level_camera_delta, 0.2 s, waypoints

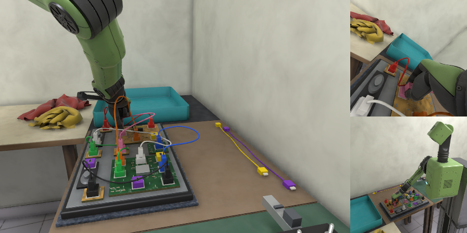R -195 288 762, 2 99 17, -3 -17 99, 6, tips 9 33 124, 16 62 126, 7 45 62, -10 43 55. Base. Camera 359, 0 32 95, 100 1 0

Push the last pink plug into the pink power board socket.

R498502499500501501494t507516496i502484495m500500501r500500500 B500500500
